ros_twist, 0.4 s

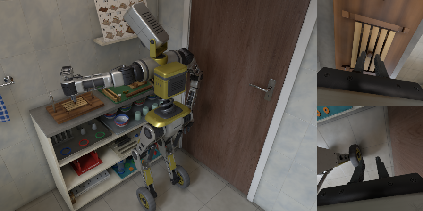R 81 -330 466, 0 0 -100, 0 -100 0, 30. L 446 414 895, 0 0 -100, -100 -4 0, 24. Base. Camera -987 820 1743, 65 -52 -55, -62 -78 0

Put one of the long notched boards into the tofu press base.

right_twist: {linear: {x: 0.000, y: 0.000, z: 0.000}, angular: {x: 0.00, y: 0.00, z: 0.00}}
right_gripper: {position: 0.030}
left_twist: {linear: {x: -0.047, y: -0.062, z: 0.017}, angular: {x: 0.00, y: -0.01, z: 0.47}}
left_gripper: {position: 0.024}
cmd_vel: {linear: {x: 0.000, y: 0.000}, angular: {z: 0.000}}
